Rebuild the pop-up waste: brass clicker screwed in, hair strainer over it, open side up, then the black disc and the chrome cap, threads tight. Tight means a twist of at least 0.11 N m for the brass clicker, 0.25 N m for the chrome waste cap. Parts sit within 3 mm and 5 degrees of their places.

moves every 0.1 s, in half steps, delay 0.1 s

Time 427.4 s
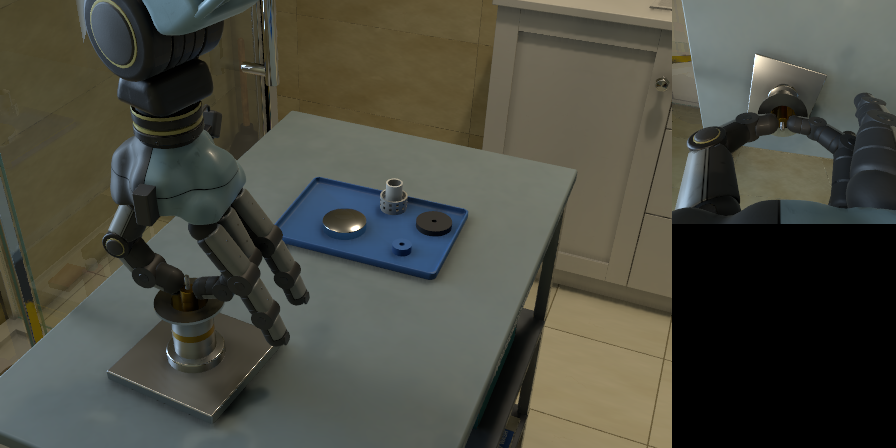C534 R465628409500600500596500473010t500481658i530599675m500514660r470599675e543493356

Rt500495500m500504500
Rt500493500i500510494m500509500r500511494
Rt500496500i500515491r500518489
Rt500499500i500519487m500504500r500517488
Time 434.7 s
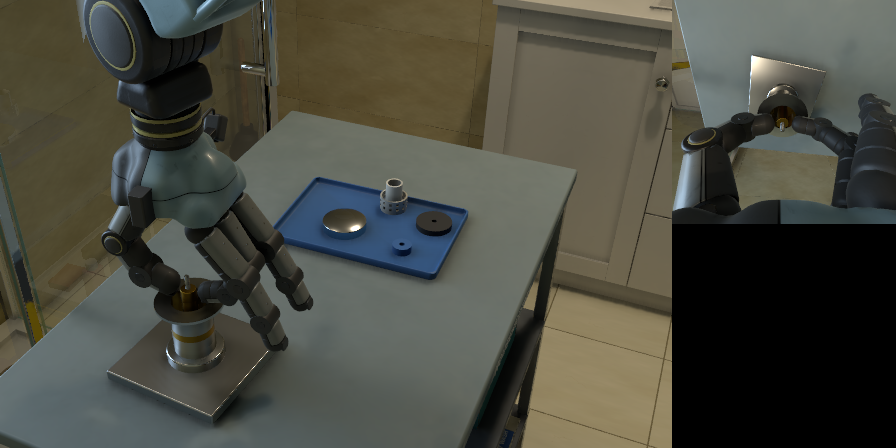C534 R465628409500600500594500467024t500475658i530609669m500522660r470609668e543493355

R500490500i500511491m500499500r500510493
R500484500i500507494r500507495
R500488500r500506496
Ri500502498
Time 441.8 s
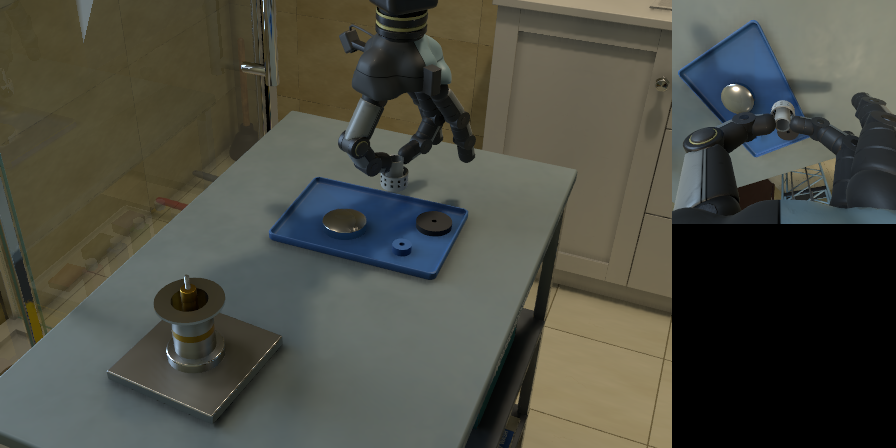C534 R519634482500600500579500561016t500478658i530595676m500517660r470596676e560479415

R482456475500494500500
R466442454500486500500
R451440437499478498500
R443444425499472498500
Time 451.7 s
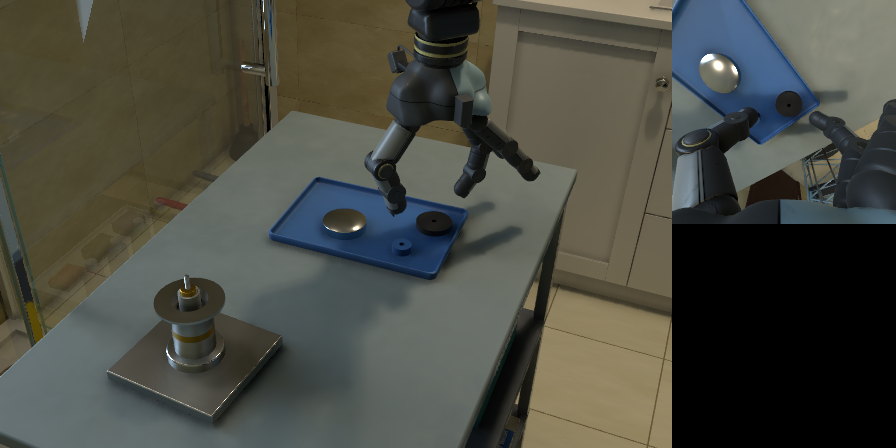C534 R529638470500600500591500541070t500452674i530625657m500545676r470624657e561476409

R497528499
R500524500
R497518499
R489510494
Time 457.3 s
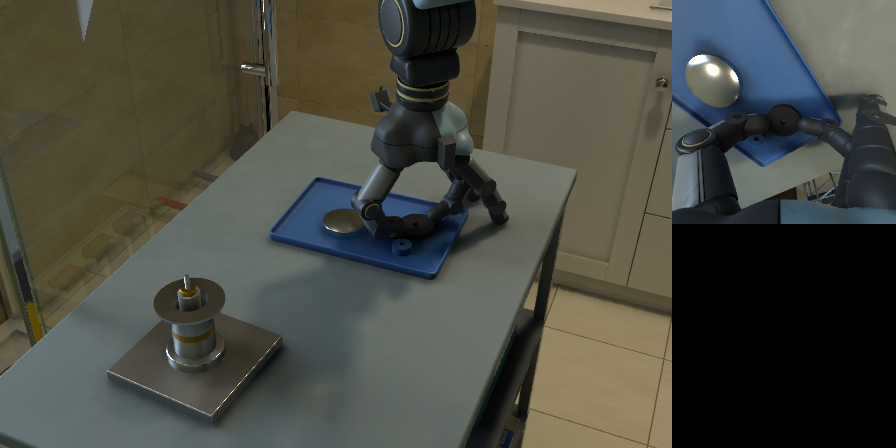C534 R525648469501600501589499545036t500469658i530605672m500528659r470603672e556483412

R502472499
R500470500
R497472499r500498501
R499480498
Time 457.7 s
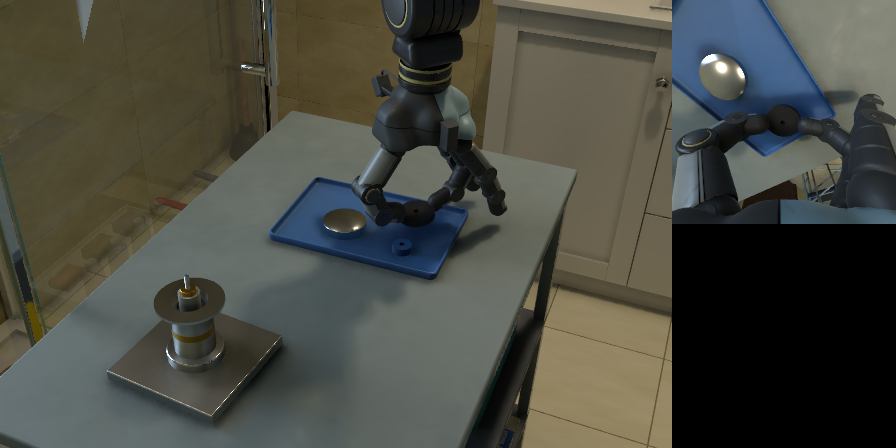C534 R525642468500600500589500545036t500469658i530605672m500528659r470601674e558479410

R500490500
hold
hold
hold
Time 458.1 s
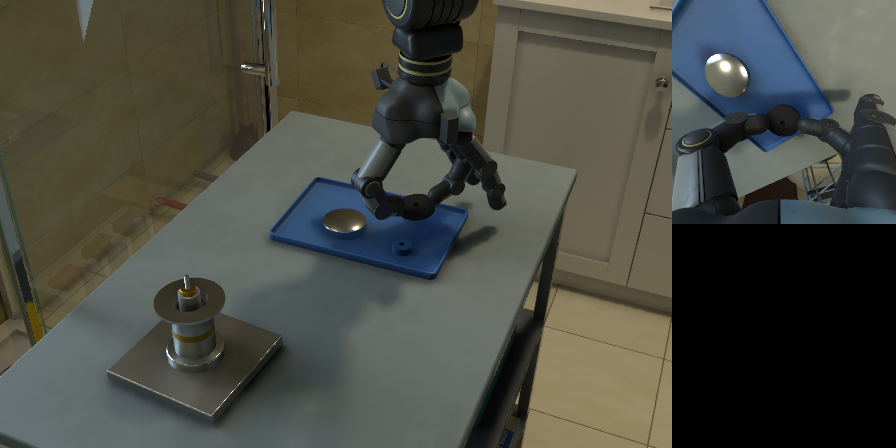C534 R525641468500600500589500545036t500469658i530605672m500528659r470600674e559478409

R491478491498498501500
R478454481498494501500
R461436463498486501500
R444434446498476501500
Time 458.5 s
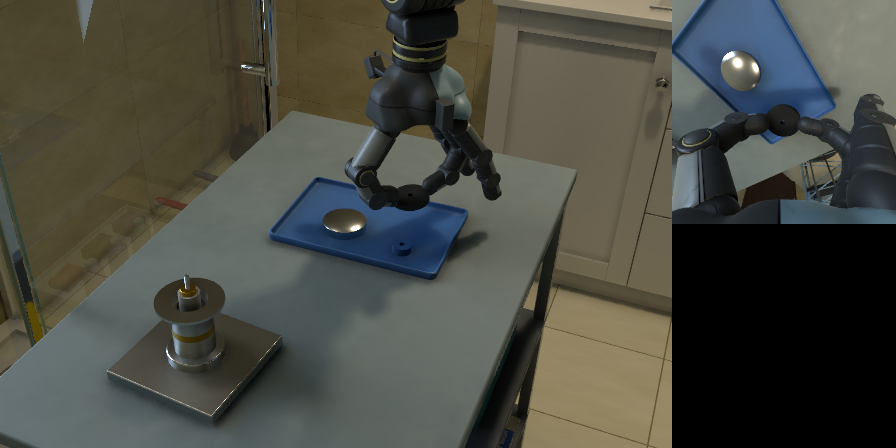C534 R521633464499600499587501550036t500469658i530605672m500528659r470600674e561474404

R436442437496470502500
R432452434495468503500
R430464435495468503500
R433472436495466503500
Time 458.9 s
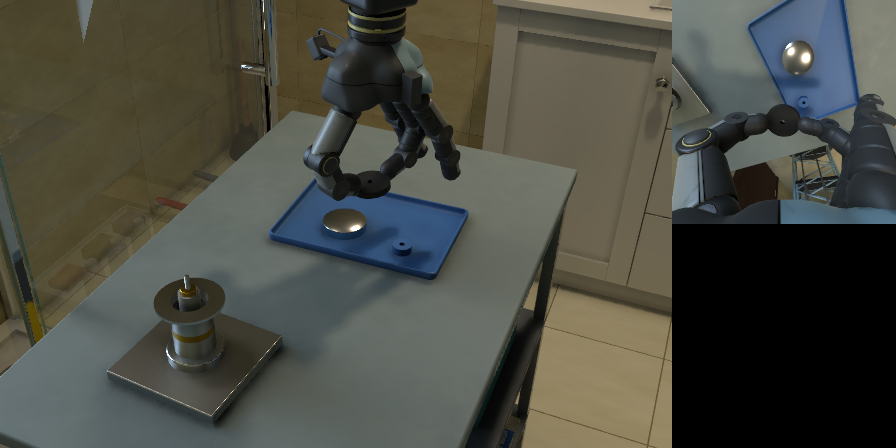C534 R505621449498600496571504570036t500469658i530605672m500528659r470600674e564469396

R435478435495466503500
R437480439495466503500
R434484438495466504500
R433490436495468504500
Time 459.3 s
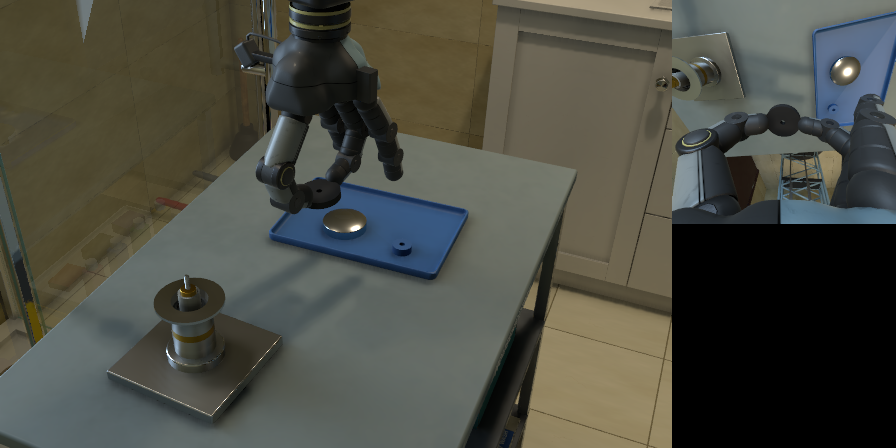C534 R493618437498600493553507584036t500469658i530605672m500528659r470600674e563470393

R431492433495468504500
R427494432496468506500
R423498428496468506500
R424504425496472506500
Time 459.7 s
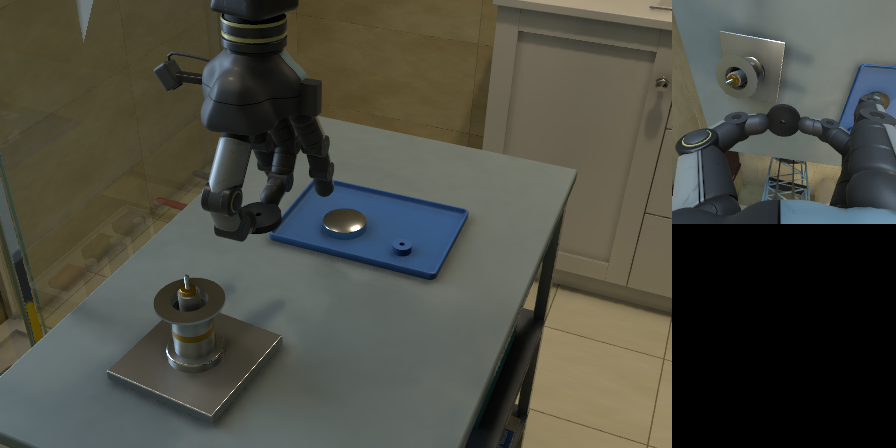C534 R477617422497599490531511594036t500469658i530605672m500528659r470600674e558473390

R436510437497480503500
R452512454497486503500
R469514470
R481512482
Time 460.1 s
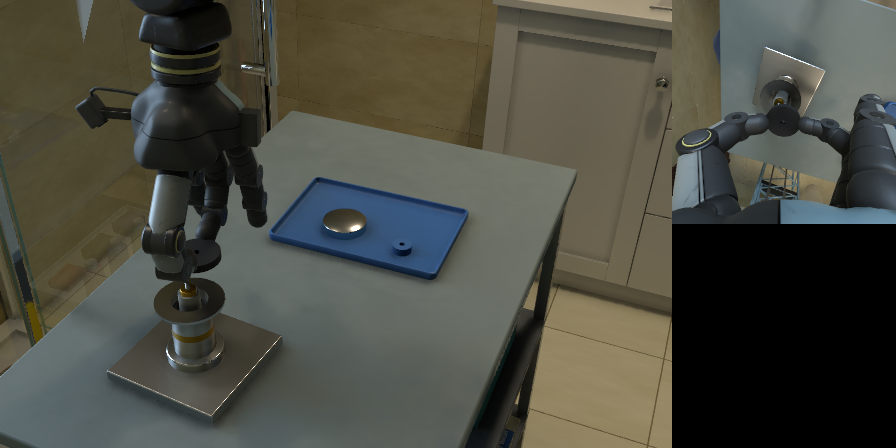C534 R466619411496599488520513597036t500469658i530605672m500528659r470600674e553479387

R491506491
hold
hold
R501500502
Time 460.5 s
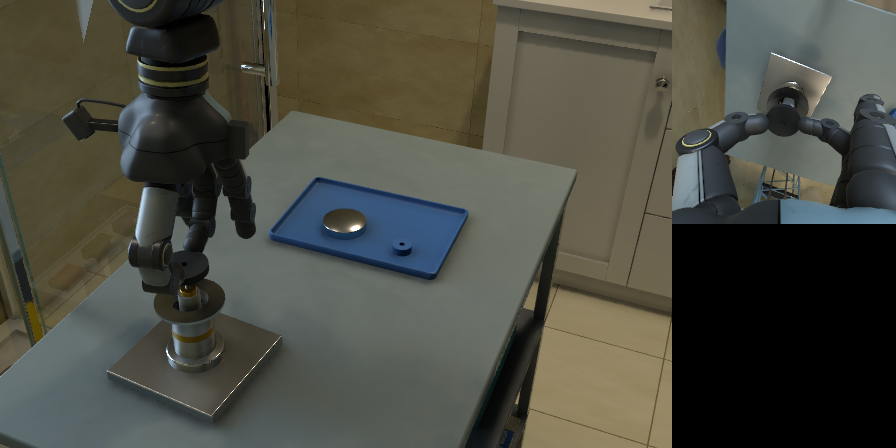C534 R465620410496599488520513597036t500469658i530605672m500528659r470600674e552479387

hold
R501502502
R501504502
R501506502
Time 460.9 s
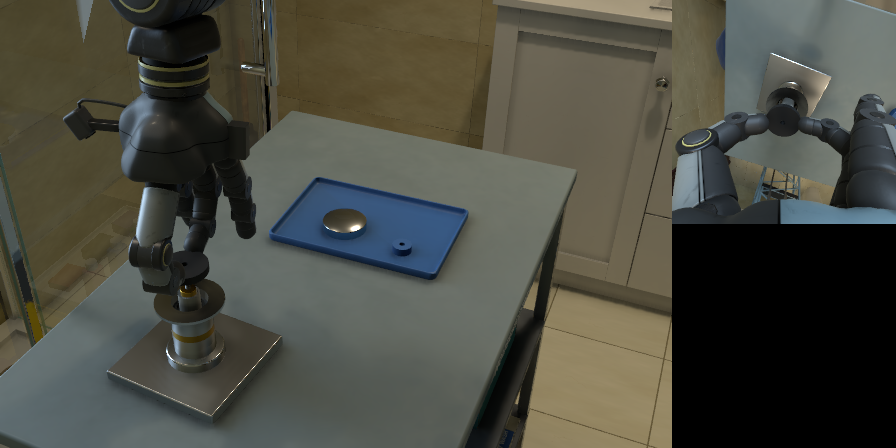C534 R465620410496599488520513597036t500469658i530605672m500528659r470600674e552480387

R500508500
R500510500
R500510500
R500512500
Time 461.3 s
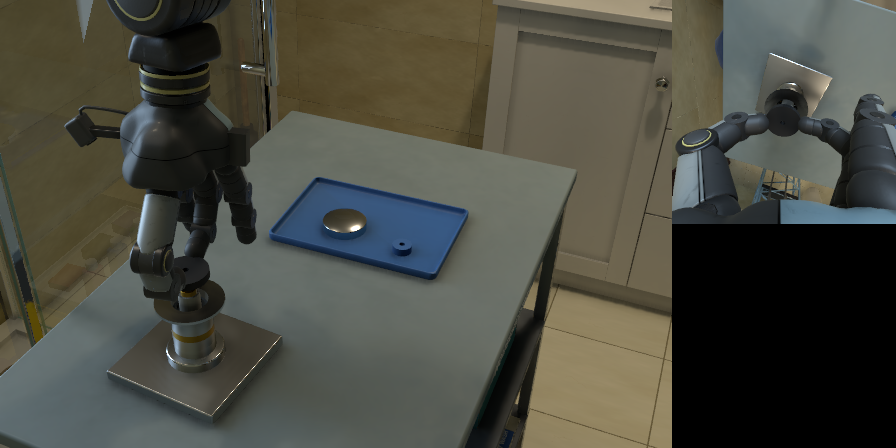C534 R465623410496599488520513597036t500469658i530605672m500528659r470600674e551481387

R502512499
R502512499
R500512500
R500510500
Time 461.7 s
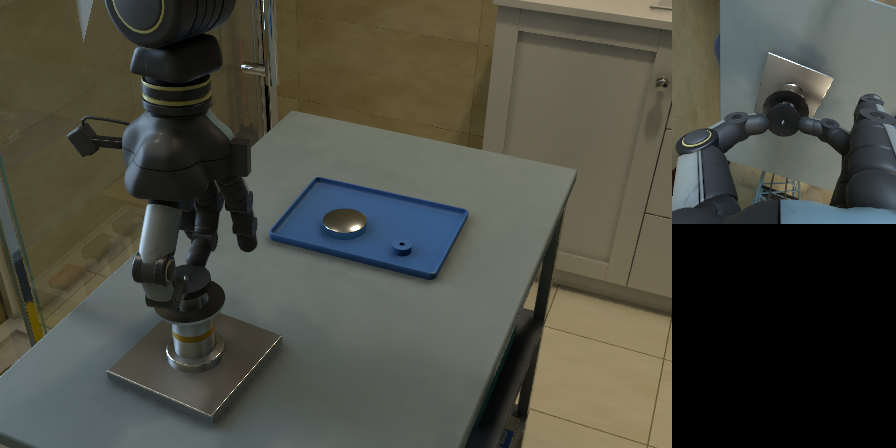C534 R465626410496599488520513597035t500469658i530605672m500528659r470600674e550482388

hold
R501502502m500497500
hold
hold
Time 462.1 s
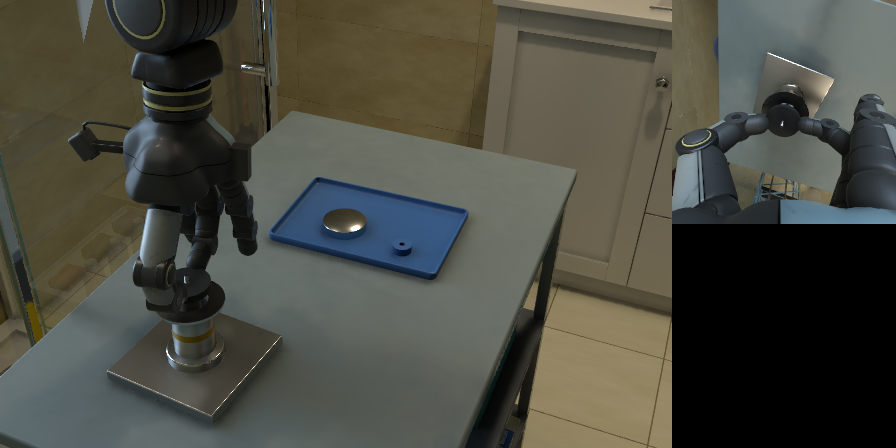C534 R465626410496599487520513597036t500469658i530605672m500528659r470600674e550482388

R500502500t500503499i500505497
Rt500501500i500502499m500499500
Rt500499500i500501500m500500499
Ri500498501m500501500
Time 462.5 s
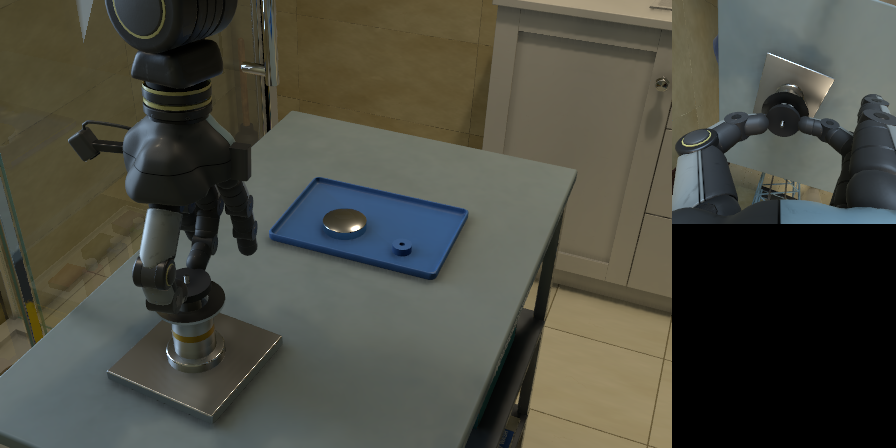C534 R465626410496599487520513597036t500468658i530606672m500528659r470600674e550482388

Rt500499500m500501500
Rt500498500m500502500
Rt500496500i500503498m500504500r500503498
Rt500493503i500508495m500507504r500510494
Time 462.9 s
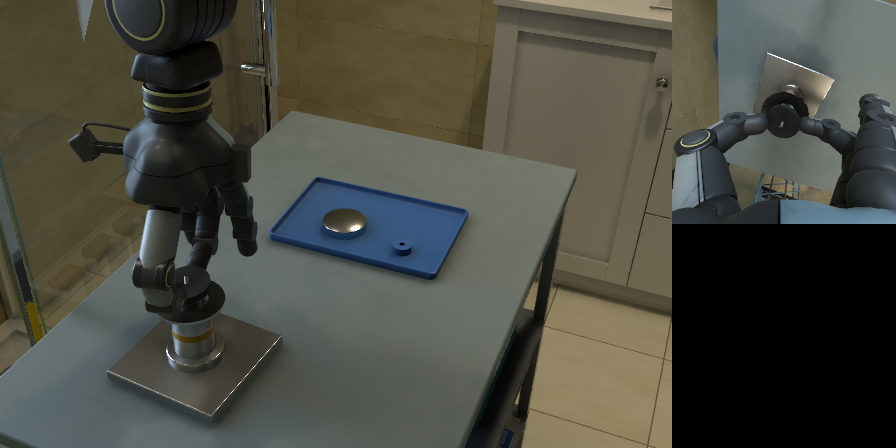C534 R465626410496599488520513597040t500467658i530605672m500530659r470600674e550482388

Rt500493505i500513491m500507506r500516490
Rt500495505i500512491m500505505r500517488
Ri500511491m500503503r500513490
Ri500505495r500509493
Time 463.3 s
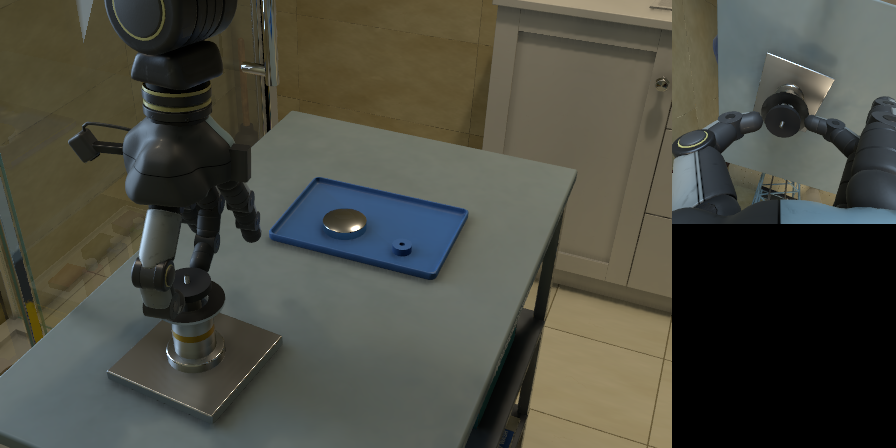C534 R465626410496599488520513597054t500460663i530619662m500538665r470619662e550482388

Ri500505496
R500494500t500498503i500505496m500502504r500503498
R500488500i500505496r500501499
R500478500i500503497
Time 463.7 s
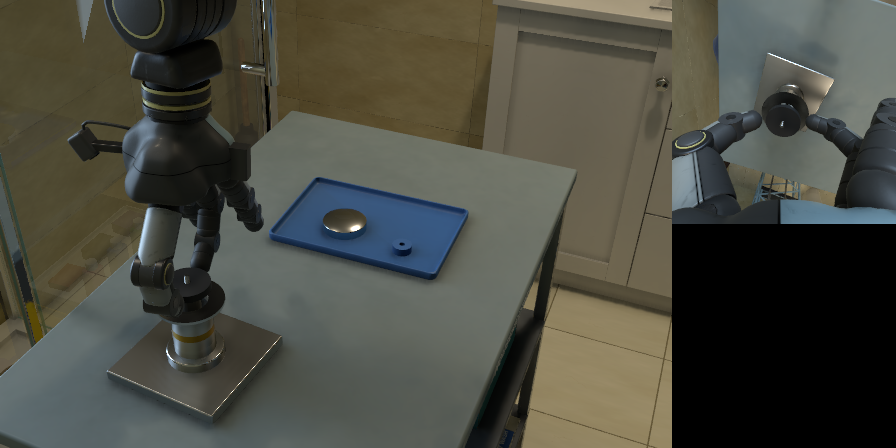C534 R465624410496599488520513597059t500458666i530624658m500540669r470624658e550482388

R500472500i500501499
R501470502i500502498r500504496
R503470501r500505496
R500476500
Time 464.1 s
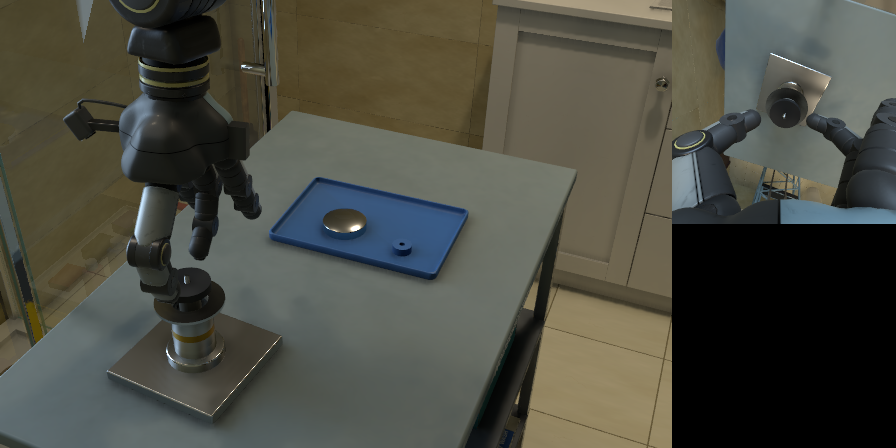C534 R465619410496599488520513597060t500457667i530622659m500540669r470622659e553479387

R500482500r500503497
hold
hold
hold
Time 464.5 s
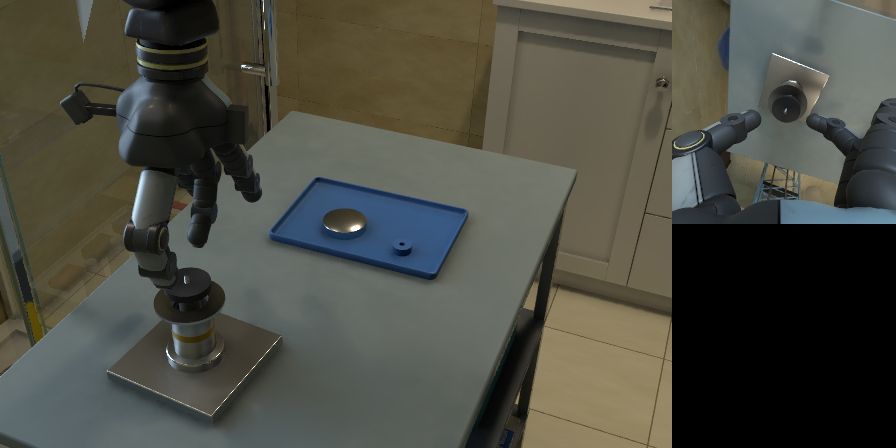C534 R465616410496599488520513597059t500458667i530622659m500540669r470625656e554478387

hold
Rt500497502m500503501
Rt500485508m500514507
R500498500t500467512m500526510
Rt500461509m500536508
Rt500468503m500531503
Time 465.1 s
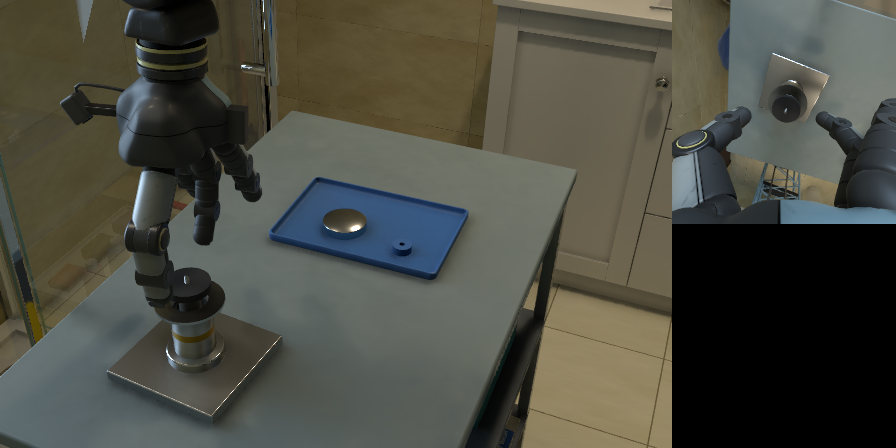C534 R465616410496599488520513597116t500428679i530622659m500568680r470625656e554478387

Rt500482499m500523499
Rt500491498
Rt500494498
Rt500496498
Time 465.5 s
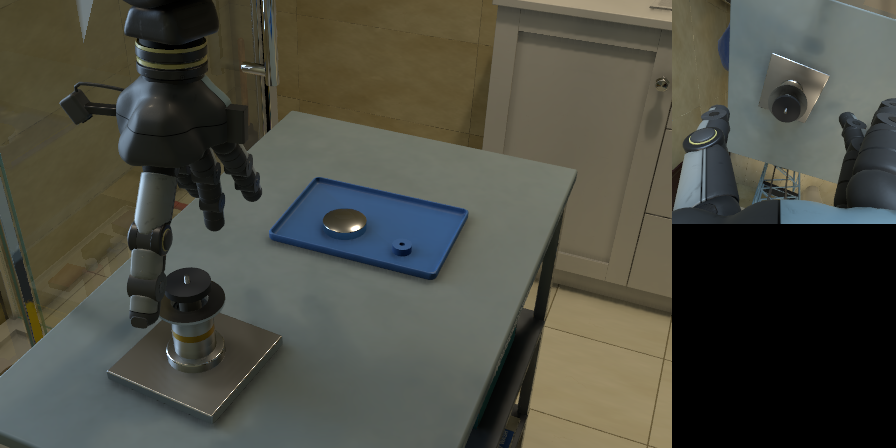C534 R465616410496599488520513597152t500409677i530623659m500591678r470625656e554478387

R507498510500498500500t500501499i500502498m500497500
R517494527500492500500t500506499m500493499
R531494547501480502500t500509499m500490499
R541498565501462502500t500510499m500490499
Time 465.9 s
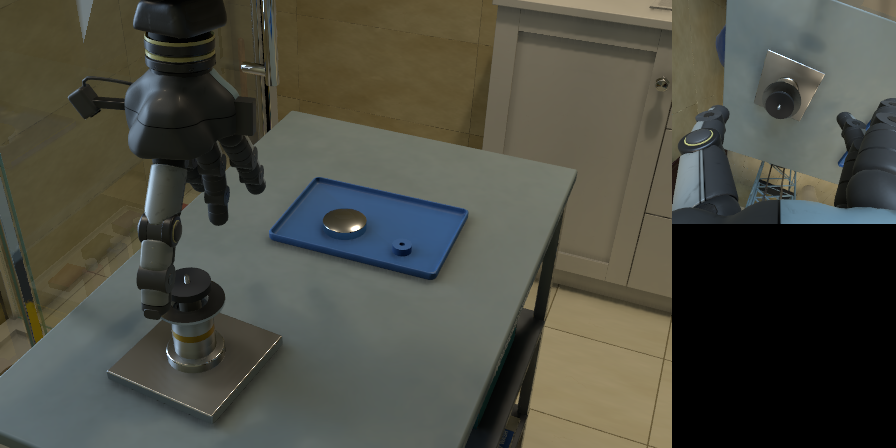C534 R468616415496599488513513598145t500415676i530622660m500583678r470625656e556476390

R544502572499450503500t500510500m500490500
R543506570499444503500t500508500m500490500
R543510564502440504500t500507500m500490500
R540510559502440504500t500506500m500489500e516500543
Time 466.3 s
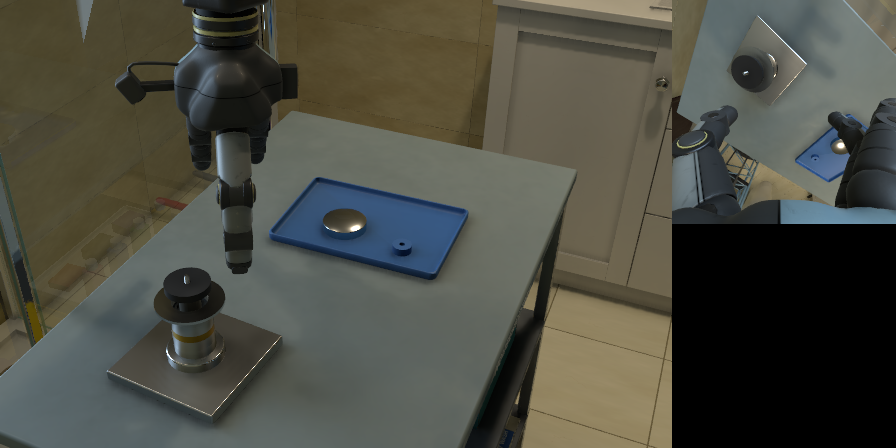C534 R477617430499599487472512595121t500425676i530622660m500570678r470625656e560475403

R535510557502442504500t500506499m500489500
R534512555503440503500t500507499m500489500
R534514555504440505500t500508500m500489500
R535516552504442505500t500508500m500489500
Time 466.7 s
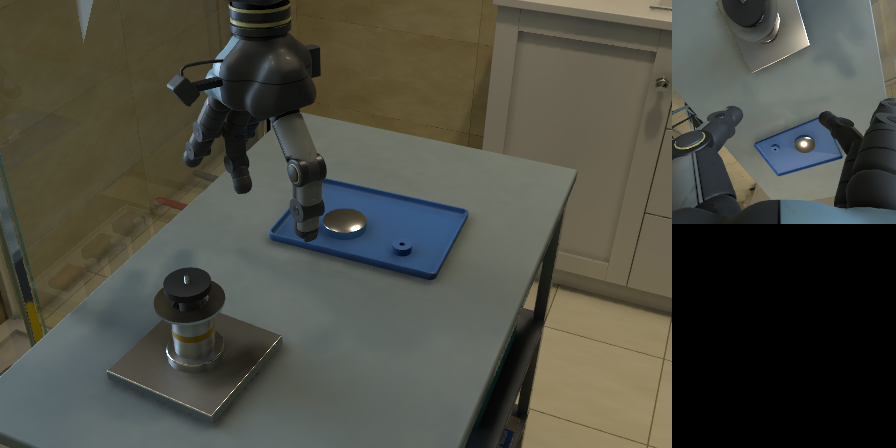C534 R486620444501599490429508570098t500434676i530622660m500555678r470625656e563475412

R535516552504442505500t500509500m500489500
R533518553505440502500t500509500m500489500
R534522555506440504500t500509500m500495500
R537526556506442504500t500509500m500496500
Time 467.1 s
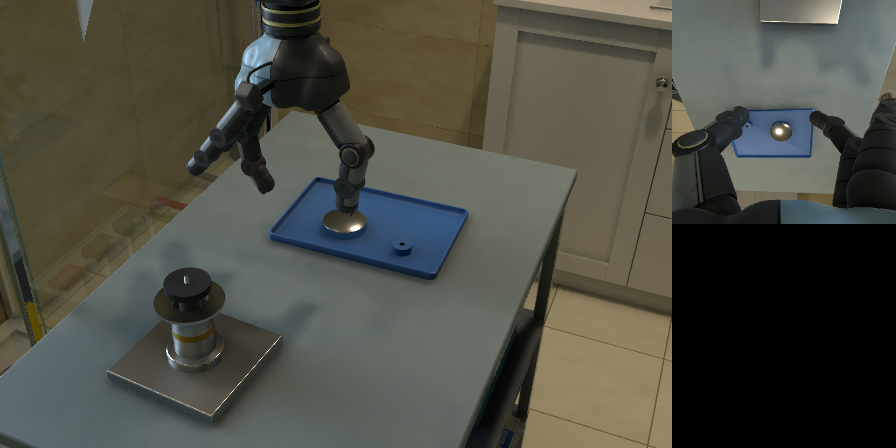C534 R493624455502600495405503532078t500444676i530622660m500544678r470625656e567476421

R540532559506442504500t500509500
R539540561506444504500t500510500
R534542555506452504500t500501500m500497500r500499501
R527540540505466502500t500503500i500500499m500492499r500494505
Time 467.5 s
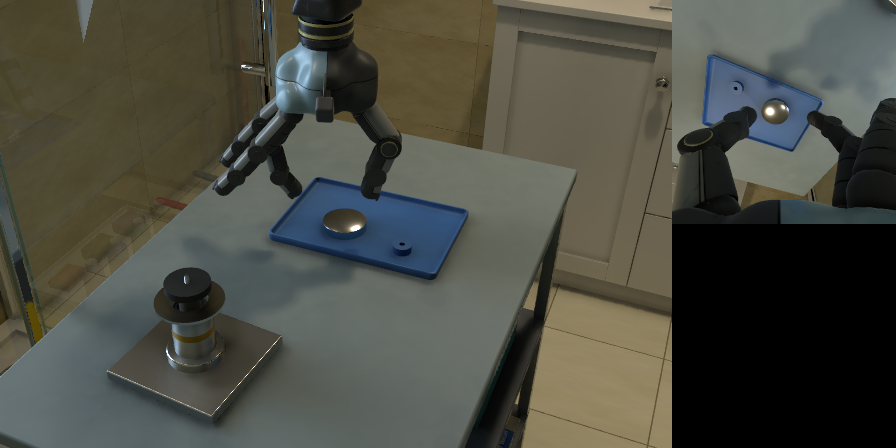C534 R500632466500600499400500497068t500451676i530622660m500542678r470625657e571479431

R518532525503482501500t500502500i500503497m500499500r500500501
R509524516t500501500m500501500
R506514508t500504500i500503497m500504501
Ri500503497
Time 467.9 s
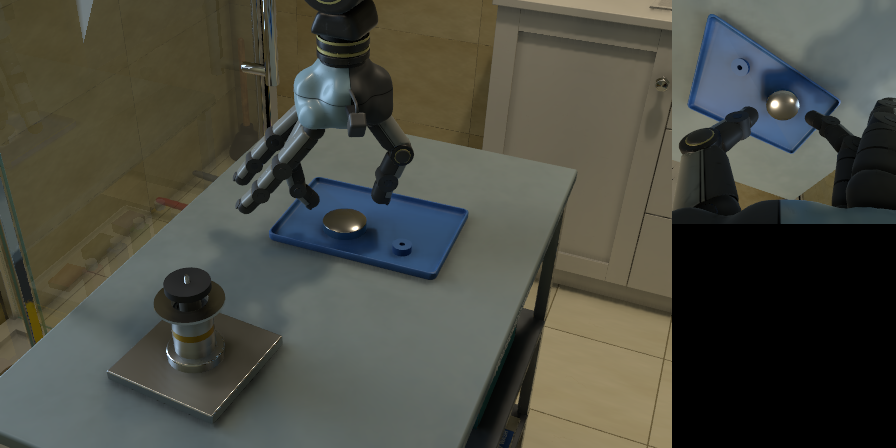C534 R503637470500600500401500489065t500453676i530620661m500541678r470624658e571482435

hold
Ri500506494
R500500500
R500504500500498500500
R500512500500496500500
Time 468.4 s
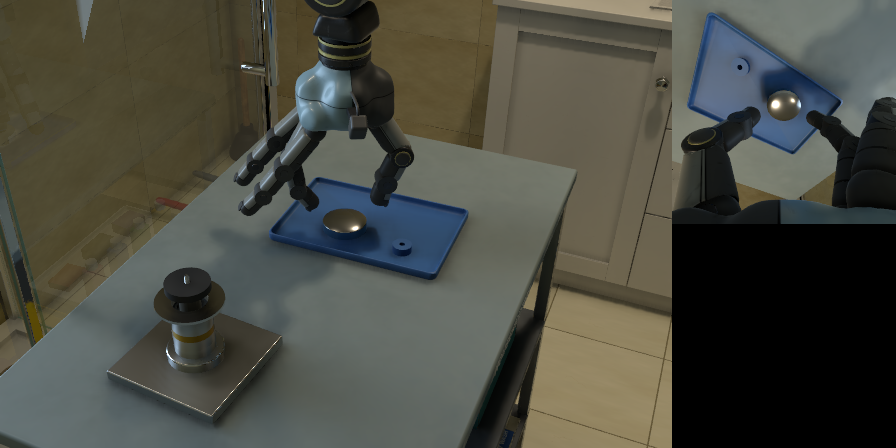C534 R503638470500600500401500489063t500455676i530619662m500542679r470624657e571482435

R498522501500496500500
R498526501500496500500
R500524500500496500500
R502520499
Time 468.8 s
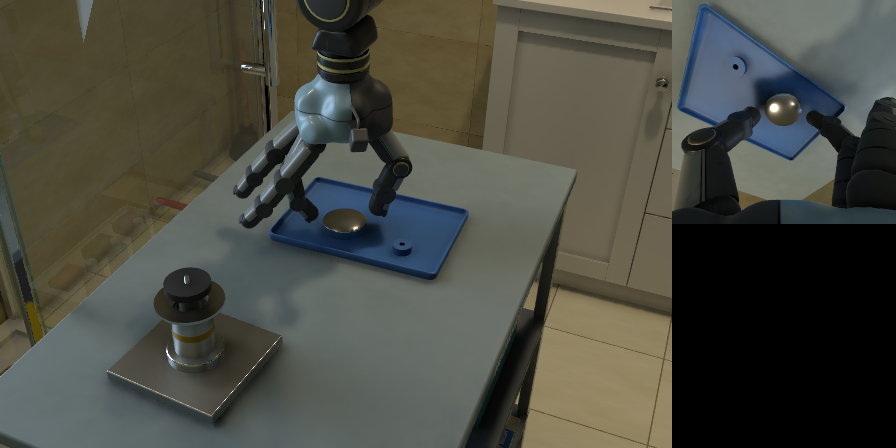C534 R503643470500600500401500486063t500455676i530619662m500542679r470624657e569485437

R500516500
R500512500
hold
R502504499m500501500
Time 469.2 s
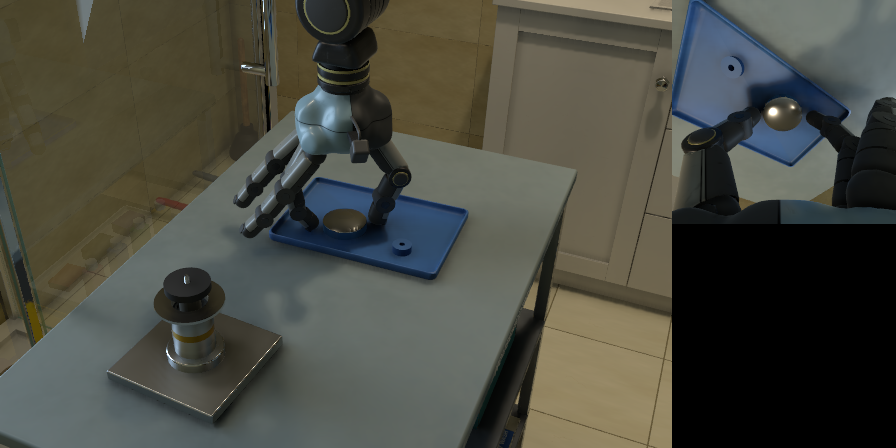C534 R503645470500600500401500486063t500455676i530619662m500542678r470624657e568486438

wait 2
Rt500504500m500496500
Rt500507500m500493500
Rt500510500m500489500
Rt500503500m500497500
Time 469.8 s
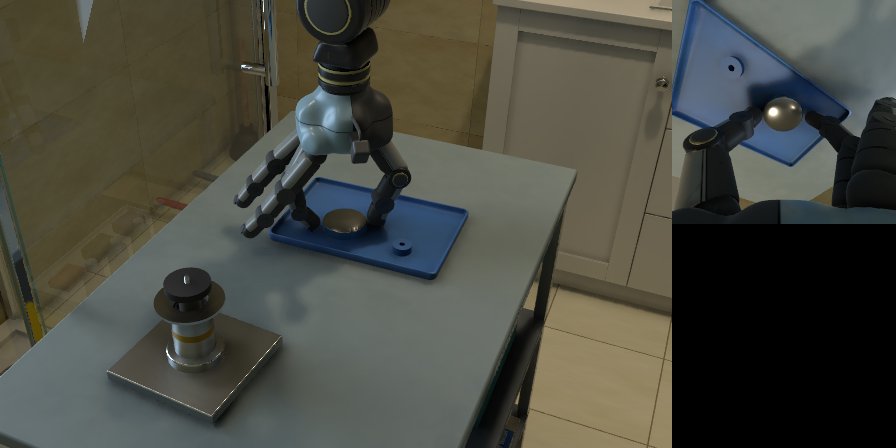C534 R503645470500600500401500486052t500460676i530619662m500536678r470624657e568486438

Rt500507499i500503497m500492499r500496503
Rt500510498i500499501m500487497r500493506
R500502500i500495504m500486497r500492506
R500498500t500511498i500494504m500485497r500492506
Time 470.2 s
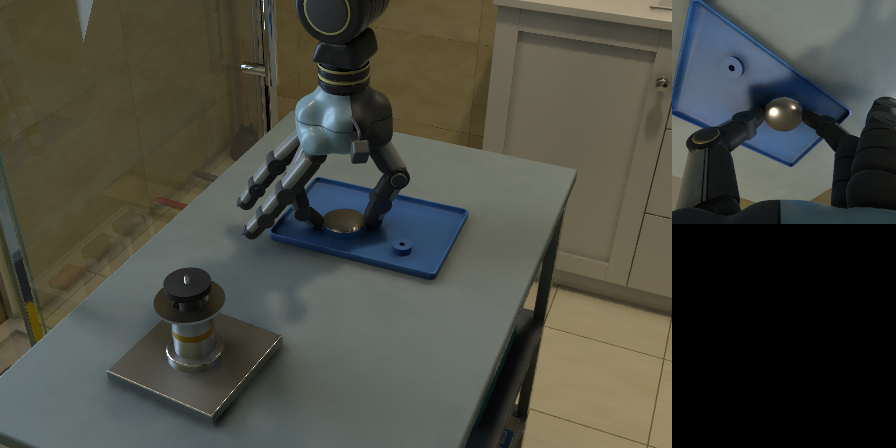C534 R503645470500600500401500486050t500462676i530615665m500535678r470617663e568486438

R500492500i500494504r500492506
R502484499i500494504r500492505
R502476499i500492505m500485496r500492505
R500470500i500492505r500492505
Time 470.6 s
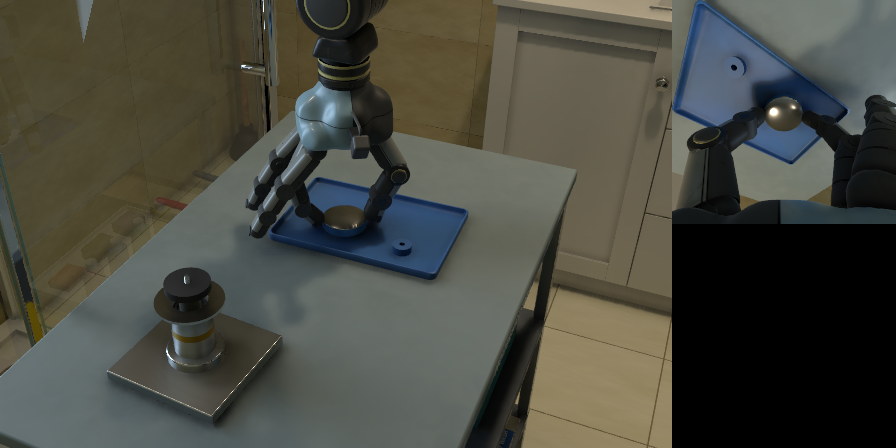C534 R503641470500600500401500486049t500462676i530606671m500535678r470607669e569484437

R498470501r500492505
R500472500i500496502r500492504
R500480500r500492504
hold
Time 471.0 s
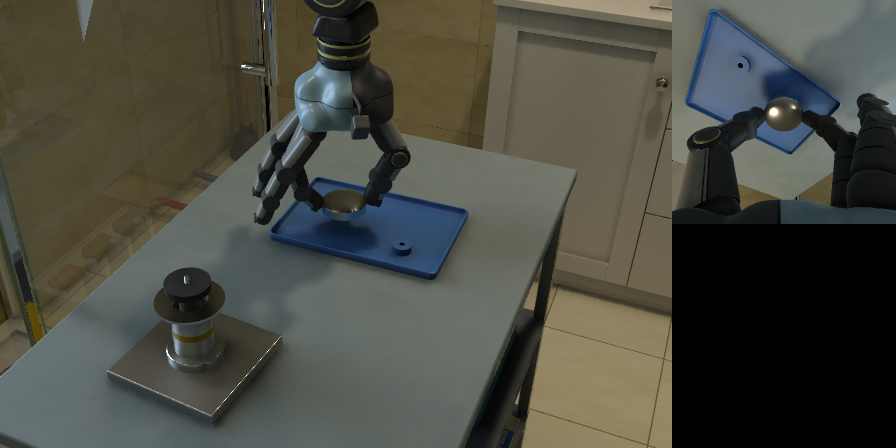C534 R503636470500600500401500486049t500462676i530601674m500535678r470598675e572481435

Ri500497501r500496502
hold
Ri500497501
R498486496500494500500i500496501
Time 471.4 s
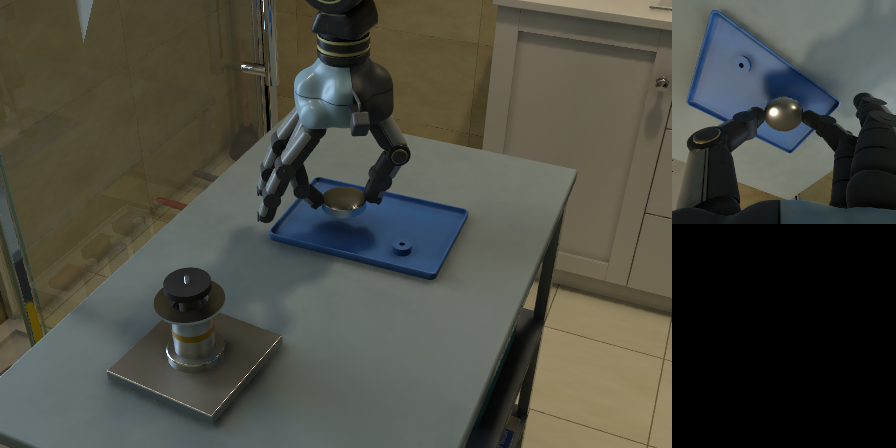C534 R503636470500600500401500486049t500462676i530598675m500535678r470595676e572481436

R492466488500486500500
R484448474500468500500
R477442460500446500500
R472446453500432500500
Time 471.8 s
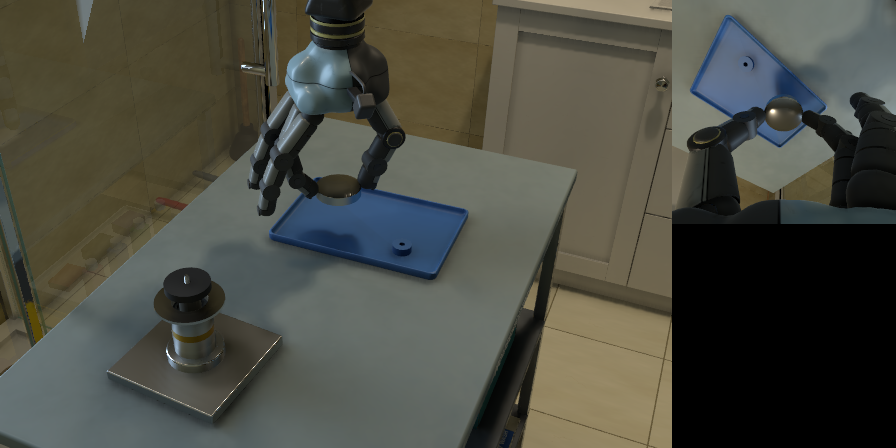C534 R499626464500600500410500456049t500462676i530594676m500535678r470595676e575476433

R469454452500426500500
R469466452500426500500
R470474454500428500500
R473476455499428498500
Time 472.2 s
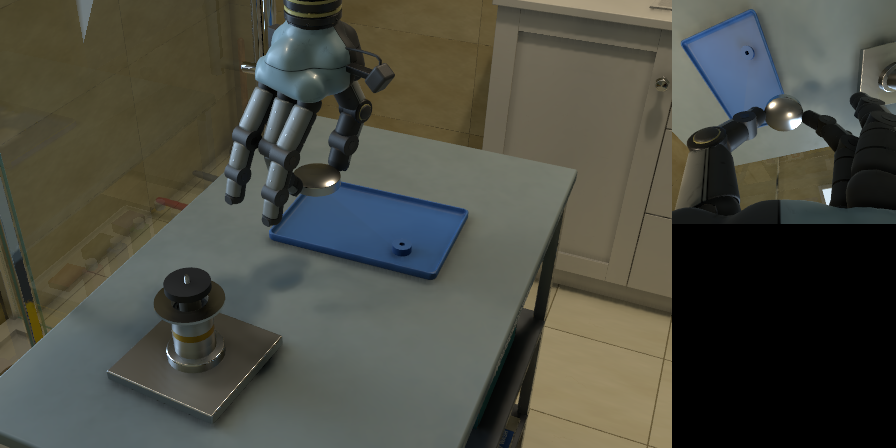C534 R493619455500600501441500419049t500462676i530594676m500535678r470595676e578474433

R474478457499426498500
R474482457498426501500
R473486455498428501500
R474486457500428500500
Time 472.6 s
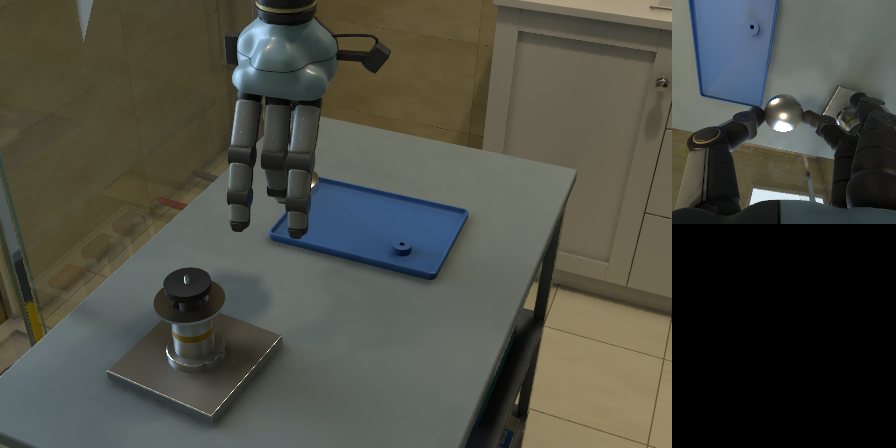C534 R488615446500600500492500400049t500462676i530594676m500535678r470595676e578475435

R471488456500426500500
R473490455498428501500
R474490457498428501500
R473492455500428500500
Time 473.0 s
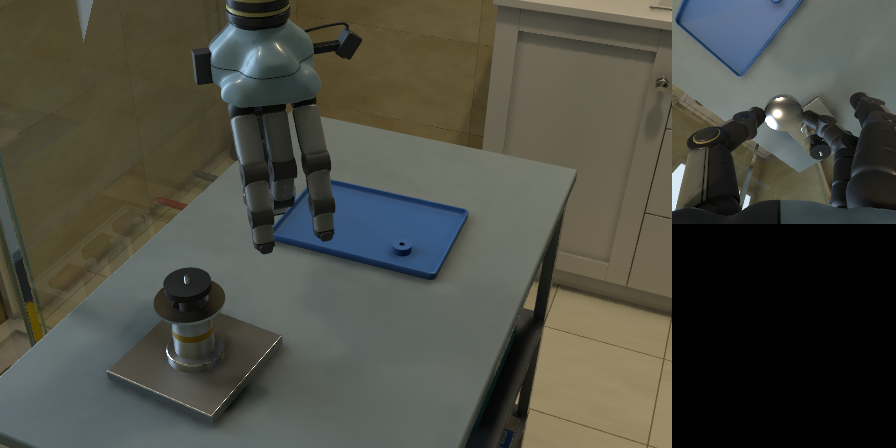C534 R481612435500600500552500414049t500462676i530594676m500535678r470595676e577478438

R469494452500428500500
R468496451500426500500
R468496449498426501500
R466498445498428501500
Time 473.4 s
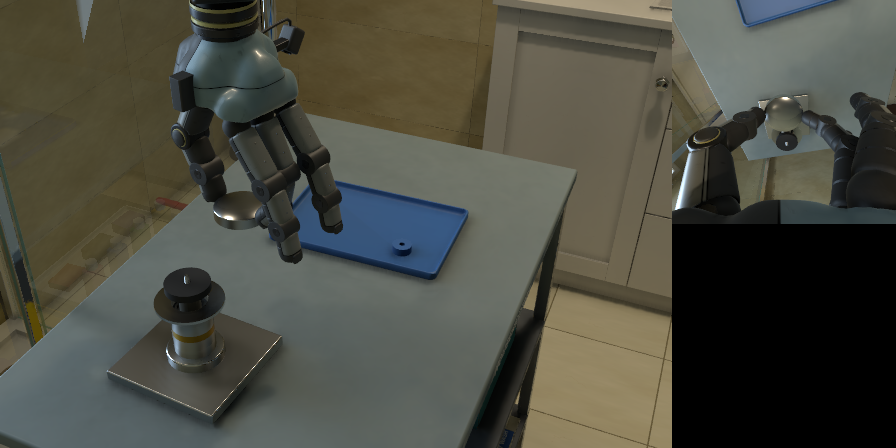C534 R474612424500600500589500454049t500462676i530594676m500535678r470595676e573483440

R463502438500428500500
R463506440500434500500
R468512444500448500500
R474512459499468503500
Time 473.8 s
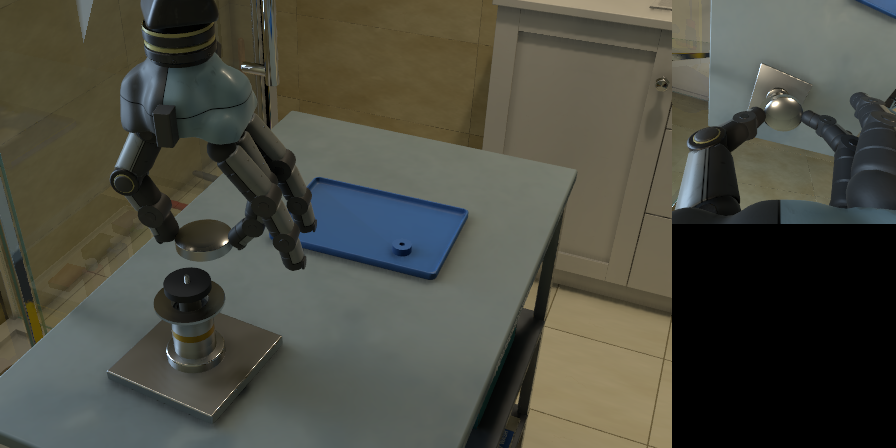C534 R467613413501600500600499494049t500462676i530594676m500535678r470595676e566490439

R483512473
R491510484500498500500
R497504495500500500500
R500500500
